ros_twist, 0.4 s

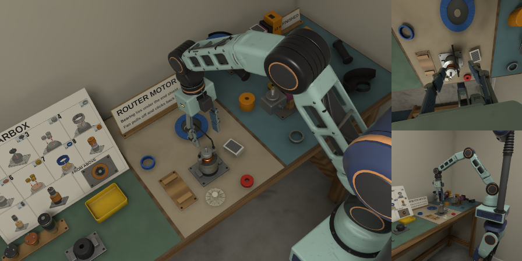R 509 107 142, -15 -1 -99, 8 -100 0, 69. Base. Camera -111 486 1118, 53 -30 -80, -59 -80 -10

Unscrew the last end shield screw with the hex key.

twist: {linear: {x: -0.001, y: 0.000, z: 0.000}, angular: {x: 0.00, y: 0.00, z: -0.01}}
gripper: {position: 0.008}
cmd_vel: {linear: {x: 0.000, y: 0.000}, angular: {z: 0.000}}
